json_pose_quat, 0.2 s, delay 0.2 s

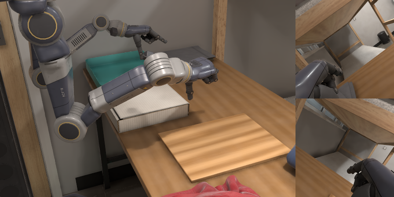R 523 -223 176, 44 30 -85, 85 18 50, 72, tips 15 -12 123, 15 106 124, 6 44 74, -10 41 65, -21 39 59. L 511 177 168, 49 -14 -86, -86 12 -50, 71, tips 15 12 123, 15 -104 124, 6 -44 74, -10 -40 66, -21 -39 59. Base. Camera 48 -1061 621, 29 84 -46, 94 -35 -5
{"right": {"position": [0.523, -0.223, 0.176], "rotation": [0.087, 0.586, 0.762, 0.263], "gripper": 0.072, "thumb": [0.015, -0.012, 0.123], "index": [0.015, 0.106, 0.124], "middle": [0.006, 0.044, 0.074], "ring": [-0.010, 0.041, 0.065], "little": [-0.021, 0.039, 0.059]}, "left": {"position": [0.511, 0.177, 0.168], "rotation": [0.144, -0.624, 0.736, -0.220], "gripper": 0.071, "thumb": [0.015, 0.012, 0.123], "index": [0.015, -0.104, 0.124], "middle": [0.006, -0.044, 0.074], "ring": [-0.010, -0.040, 0.066], "little": [-0.021, -0.039, 0.059]}, "base": [0.000, 0.000, 0.000]}

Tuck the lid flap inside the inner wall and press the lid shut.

{"done": true}
